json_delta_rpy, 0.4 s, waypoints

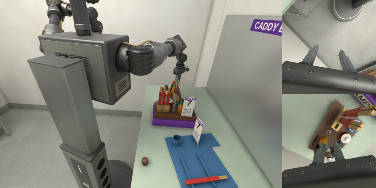R 687 -341 999, -1 0 -100, -91 42 1, 24. L 409 238 1220, 0 0 -100, -86 51 0, 60. Base. Camera -428 -483 1507, 78 35 -51, 41 -91 0

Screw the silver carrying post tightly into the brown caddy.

{"right": {"position": {"x": -1.0, "y": 0.1, "z": 0.5}, "rotation": {"roll": 0.1, "pitch": 0.0, "yaw": 52.8}}, "left": {"position": {"x": -0.2, "y": 0.1, "z": 0.1}}}
